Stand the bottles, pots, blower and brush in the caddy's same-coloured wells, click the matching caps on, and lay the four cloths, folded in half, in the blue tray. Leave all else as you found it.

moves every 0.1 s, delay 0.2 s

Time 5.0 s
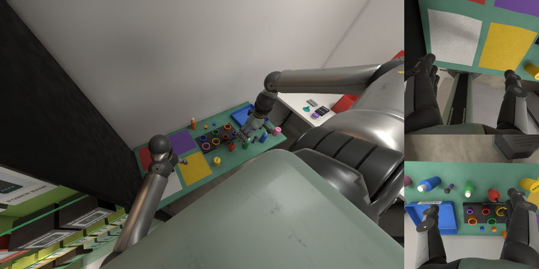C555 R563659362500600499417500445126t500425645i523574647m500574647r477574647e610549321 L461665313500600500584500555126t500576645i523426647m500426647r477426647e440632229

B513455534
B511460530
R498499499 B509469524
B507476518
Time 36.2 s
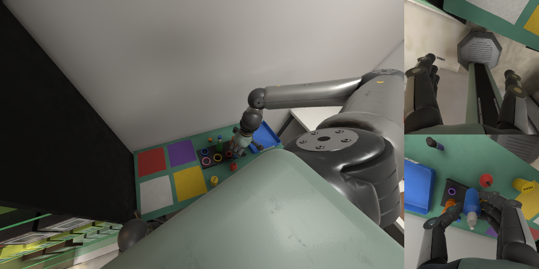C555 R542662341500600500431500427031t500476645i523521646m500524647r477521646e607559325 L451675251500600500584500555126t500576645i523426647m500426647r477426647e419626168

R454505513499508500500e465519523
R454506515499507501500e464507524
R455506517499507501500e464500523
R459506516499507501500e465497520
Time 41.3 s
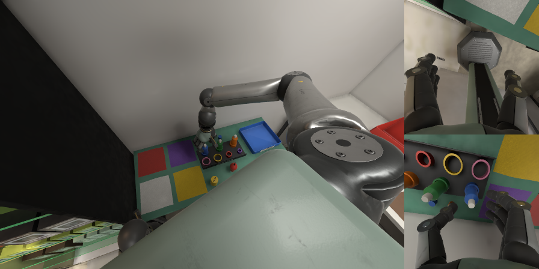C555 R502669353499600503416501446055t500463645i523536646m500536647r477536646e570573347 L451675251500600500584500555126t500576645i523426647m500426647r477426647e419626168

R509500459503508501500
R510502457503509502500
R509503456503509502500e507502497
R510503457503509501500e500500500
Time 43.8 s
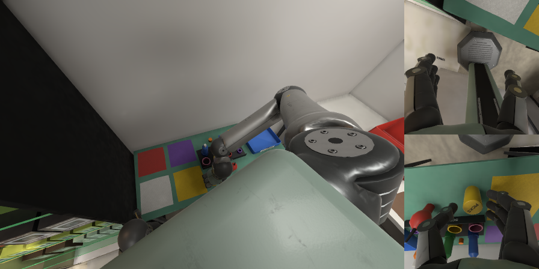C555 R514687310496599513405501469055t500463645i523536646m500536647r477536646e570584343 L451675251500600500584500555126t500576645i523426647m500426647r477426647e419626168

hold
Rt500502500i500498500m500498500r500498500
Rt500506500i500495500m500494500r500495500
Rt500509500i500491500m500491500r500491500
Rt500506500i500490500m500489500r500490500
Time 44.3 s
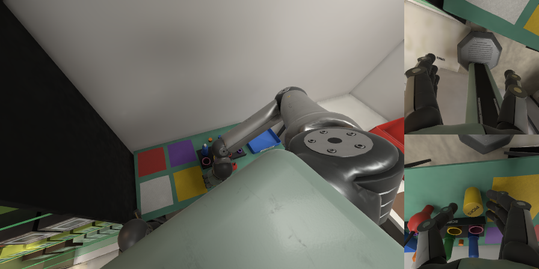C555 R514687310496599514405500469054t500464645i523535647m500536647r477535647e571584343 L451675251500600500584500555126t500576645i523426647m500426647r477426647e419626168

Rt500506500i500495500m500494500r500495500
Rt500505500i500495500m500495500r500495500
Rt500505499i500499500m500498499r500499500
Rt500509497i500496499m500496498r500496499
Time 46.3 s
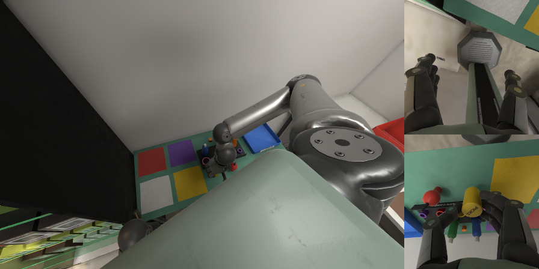C555 R516673318496599514405500469035t500474645i523524646m500527647r477524646e576574344 L452675251500600500584500555126t500576645i523426647m500426647r477426647e419626168

R506500541e520487492
R505500535t500503499m500495499
R504504527t500506499i500498500m500494499r500498500
R502508519t500508498i500497499m500493498r500497499
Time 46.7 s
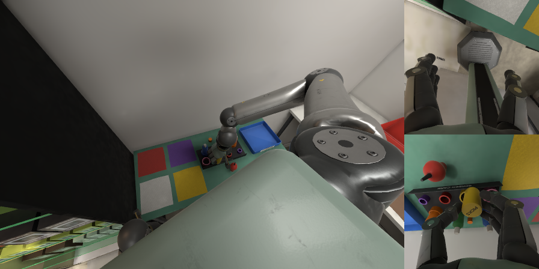C555 R520673338496599513405500469035t500474645i523524646m500526647r477524646e585568341 L451675251500600500584500555126t500576645i523426647m500426647r477426647e419626168

R501511510
R499510503t500505499i500499500m500494499r500499500
R499507500t500503500m500494499
Rt500502500i500501501m500495499r500501501
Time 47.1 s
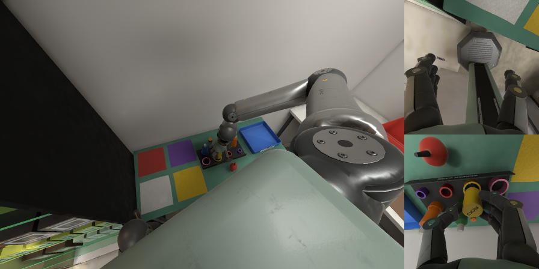C555 R521677345496599513405500469033t500476645i523521645m500527647r477521645e587567340 L451675251500600500584500555126t500576645i523426647m500426647r477426647e419626168

Rt500501500i500501501r500501501
Ri500502500r500502500
Rt500501500m500496499
R499502500
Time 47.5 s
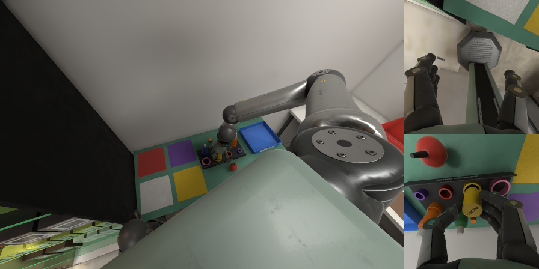C555 R521678345496599513405500469034t500475645i523522646m500527647r477522646e587568341 L451675251500600500584500555126t500576645i523426647m500426647r477426647e419626168

R499504499i500501500r500501500
R499506499
R498506499501500500500t500501499
R498507500
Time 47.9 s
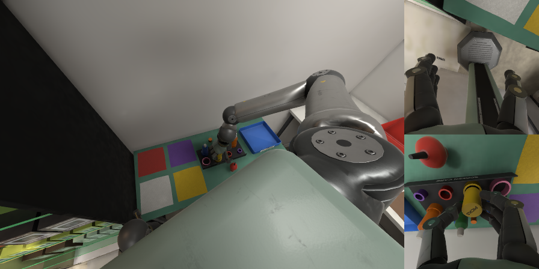C555 R521679344496599513405500469035t500474645i523524646m500526647r477524646e586568340 L451675251500600500584500555126t500576645i523426647m500426647r477426647e419626168

R499508500
R499509500t500503499i500499500m500495499r500499500
R498508500t500506499i500498500m500494499r500498500
R499508500t500508498i500497499m500493498r500497499
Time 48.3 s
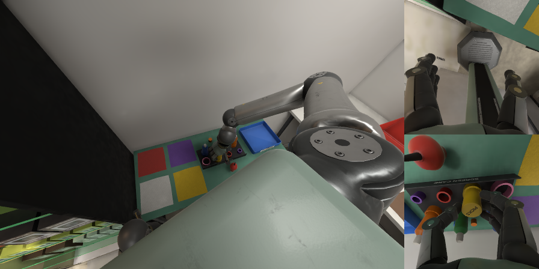C555 R521682344496599514405501469035t500474645i523524646m500526647r477524646e586570340 L451675251500600500584500555126t500576645i523426647m500426647r477426647e419626168

R499507500
R499504500t500505499i500499500m500494499r500499500
Rt500503500i500501501m500495499r500501501
Rt500502500
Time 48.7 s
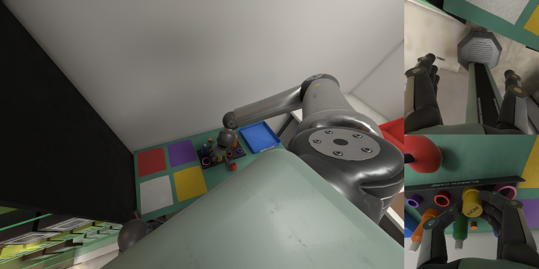C555 R521685344496599514405501469033t500475645i523521645m500526647r477521645e585572340 L451675251500600500584500555126t500576645i523426647m500426647r477426647e419626168

Rt500501500i500502501m500495499r500502501
Ri500501500m500497499r500501500
Rt500501500i500500499m500499500r500500499
Rt500500499i500499500m500501500r500499500
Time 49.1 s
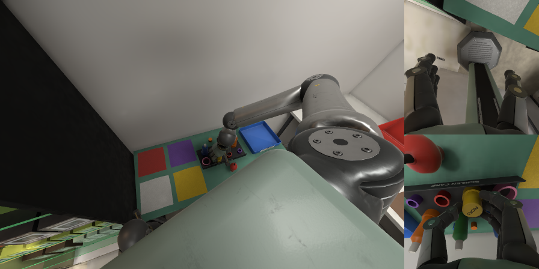C555 R521686344496599514405501469034t500475645i523523646m500527647r477523646e585572340 L451675251500600500584500555126t500576645i523426647m500426647r477426647e419626168

Rt500499500i500501500r500501500
Rm500501500
Rt500498500i500502500m500501500r500502500
Rt500497500i500503500m500503500r500503500
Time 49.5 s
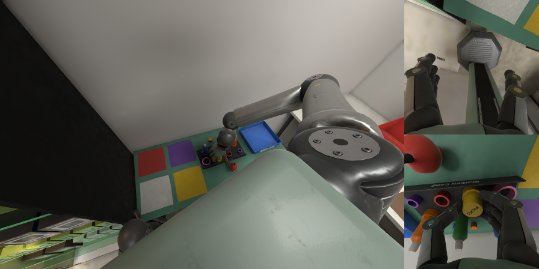C555 R521686344496599514405501469036t500474645i523523646m500528647r477523646e585572340 L451675251500600500584500555126t500576645i523426647m500426647r477426647e419626168

Rt500493500i500507500m500506500r500507500
Rt500490500i500510500m500509499r500510500
Rt500491500i500510500r500510500
Rm500503499
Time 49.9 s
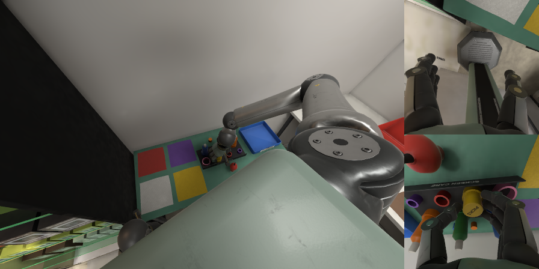C555 R521685344496599514405501469044t500470645i523527646m500532647r477527646e585572340 L451675251500600500584500555126t500576645i523426647m500426647r477426647e419626168

hold
Rm500499500
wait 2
R498494500
R498486500
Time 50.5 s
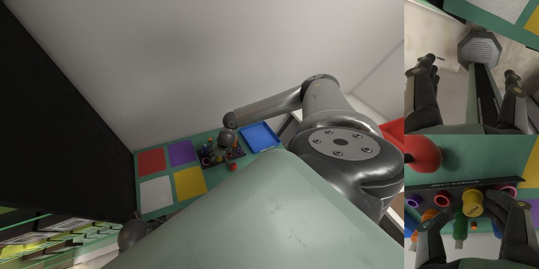C555 R521685344496599514405501469056t500463645i523535646m500536646r477535646e585572340 L451675251500600500584500555126t500576645i523426647m500426647r477426647e419626168

R499478499
R500473499
R500469499
R505469499
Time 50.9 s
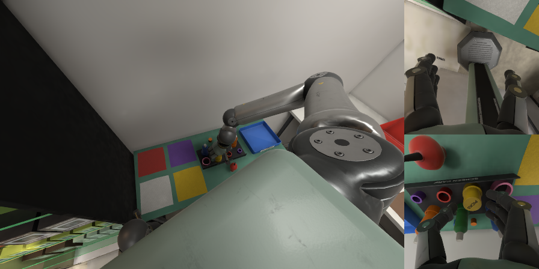C555 R521680344496599514405500469055t500463645i523535646m500536646r477535646e587569340 L451675251500600500584500555126t500576645i523426647m500426647r477426647e419626168

R518478500499499500500
R532488501
R542496501500499500500
R545499501500499500500
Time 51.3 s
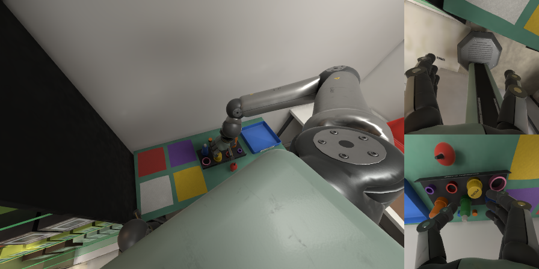C555 R525668344496599514405500469056t500463645i523535646m500536646r477536646e594563337 L452675251500600500584500555126t500576645i523426647m500426647r477426647e419626168

R547500501
R546501501500499500500 L498501500
R546501501500498499500
R546500501e525483462
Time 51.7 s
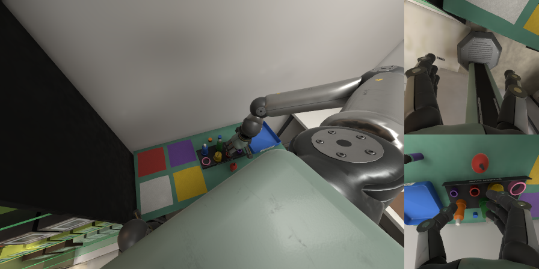C555 R545667344495599514405500468056t500463645i523535646m500536646r477536646e609556323 L451675251500600500584500555126t500576645i523426647m500426647r477426647e419626168

R546500501500499500500
R546500501500499500500
R548501501500498499500
R547500502
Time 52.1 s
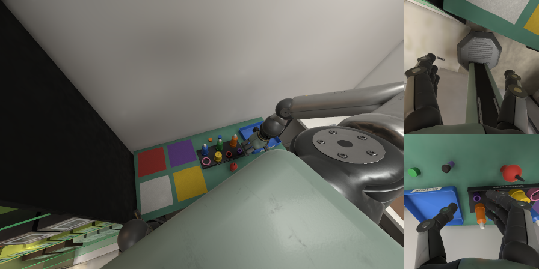C555 R565667344495599514406500465056t500463645i523536646m500536646r477536646e620548307 L451675251500600500584500555126t500576645i523426647m500426647r477426647e419626168

R546500501500499500500e509488474
R545500501500499500500e507491477
R547500501500499500500e505492481
R546500501e503493486
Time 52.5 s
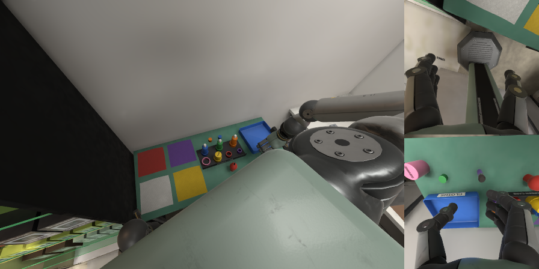C555 R586667344495599513407500463056t500463645i523535646m500536646r477536646e624542296 L451675251500600500584500555126t500576645i523426647m500426647r477426647e419626168

R543501501500499500500e502494490
R539503501500498499500e501497494
R531507501
R525513500
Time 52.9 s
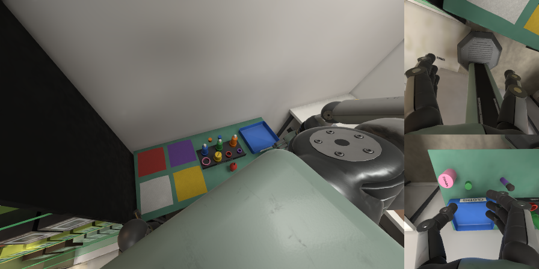C555 R607667345494599513408500462056t500463645i523535646m500536646r477536646e626539289 L451675251500600500584500555126t500576645i523426647m500426647r477426647e419626168

R519517500
R515518501
R511515501
R507511500
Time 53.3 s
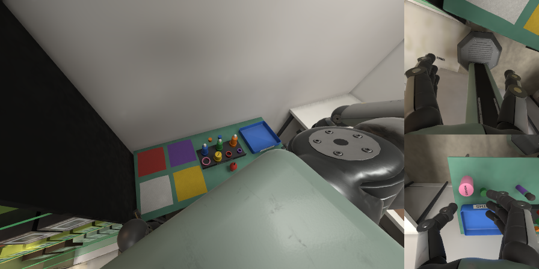C555 R619672345494599513408500461056t500463645i523535646m500536646r477536646e626540291 L451675251500600500584500555126t500576645i523426647m500426647r477426647e419626168

R503505500
R500501500
hold
hold
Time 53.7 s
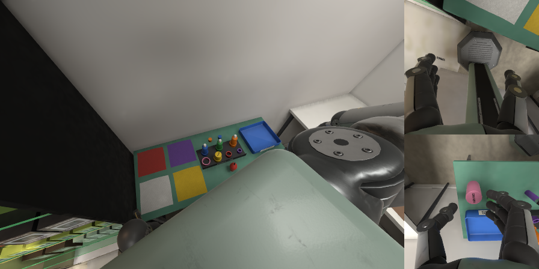C555 R623677345495599513408500461056t500463645i523535646m500536646r477536646e625542293 L451675251500600500584500555126t500576645i523426647m500426647r477426647e419626168

R498505500
R497511500
R497515500
R497517500
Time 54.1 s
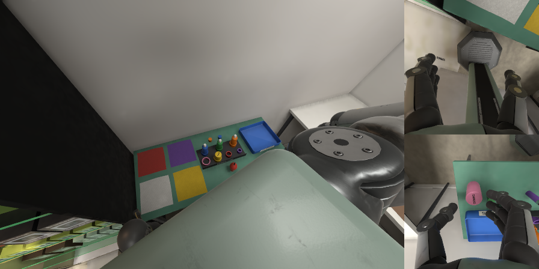C555 R623679345495599513408500461056t500463645i523535646m500536646r477536646e625542294 L451675251500600500584500555126t500576645i523426647m500426647r477426647e419626168

R498515500
R498511499
R498505499
R498501500
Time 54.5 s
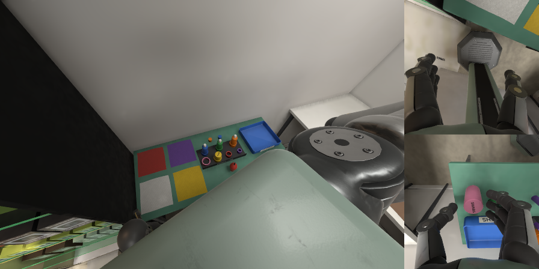C555 R623686345495599513408500461056t500463645i523535646m500536646r477536646e623546299 L451675251500600500584500555126t500576645i523426647m500426647r477426647e419626168

hold
Rt500502500i500499500m500498500r500499500
Rt500505500i500495500m500495500r500495500
Rt500509500i500492500m500492500r500492500
Rt500510500i500489500m500489500r500489500
